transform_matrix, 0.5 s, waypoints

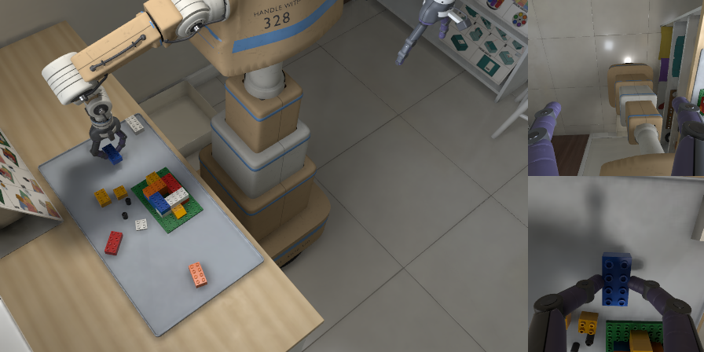R -117 -487 61, 0 0 -100, -2 100 0, 25, tips 0 -21 145, 0 20 146. L 383 143 538, 0 0 -100, 0 -100 0, 126, tips 0 75 146, 0 -74 147. Base. Camera 878 -799 1458, -39 38 -84, 62 78 6
right matrix: -1.000 -0.024 -0.002 -0.117 -0.024 1.000 0.001 -0.487 0.002 0.001 -1.000 0.061; gripper: 0.025; thumb: 0.000 -0.021 0.145; index: 0.000 0.020 0.146
left matrix: 1.000 0.000 -0.001 0.383 0.000 -1.000 0.002 0.143 -0.001 -0.002 -1.000 0.538; gripper: 0.126; thumb: 0.000 0.075 0.146; index: 0.000 -0.074 0.147
base: 0.000 0.000 0.000

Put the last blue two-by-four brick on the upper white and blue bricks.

right matrix: -0.664 0.747 0.002 0.011 0.747 0.664 0.004 -0.466 0.002 0.004 -1.000 0.089; gripper: 0.010; thumb: 0.000 0.009 0.130; index: 0.000 -0.023 0.120
left matrix: 1.000 0.000 -0.002 0.383 0.000 -1.000 0.000 0.143 -0.002 0.000 -1.000 0.538
